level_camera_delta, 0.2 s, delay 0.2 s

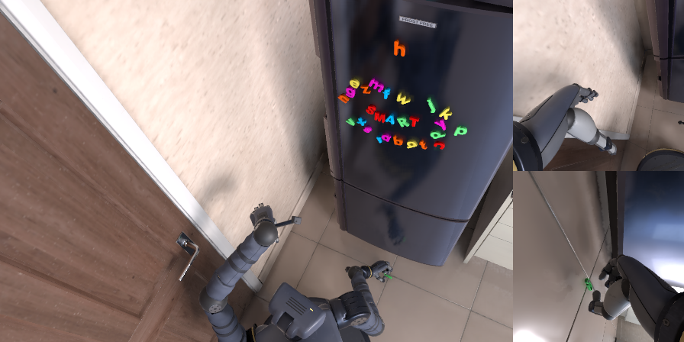R 200 2373 612, 60 71 -37, 55 -2 84, 13, tips 17 27 106, 17 67 107, 6 44 74, -10 41 66, -21 39 59. L -245 1458 575, 0 100 0, 28 0 -96, 96, tips 15 12 123, 21 -106 124, 4 -106 125, -13 -107 122, -28 -104 102. Camera 2397, -18 87 47, 98 20 0

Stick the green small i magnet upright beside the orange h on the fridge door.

R500511500500500500501t500499500i500500500m500500500r500500500l500500500 L500500500
